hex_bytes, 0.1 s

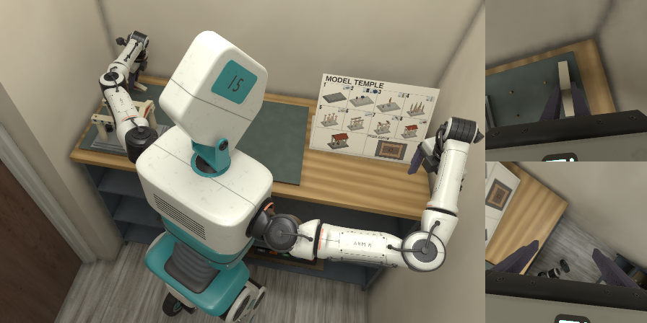R 548 911 606, 9 100 2, 26 0 -97, 128. L -472 1134 1305, -31 94 10, 32 0 95, 22. Base. Camera 2030, 1 79 61, 100 -2 0

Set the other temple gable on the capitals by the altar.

80080080080080080000080D8017D7800800800ECA800800800
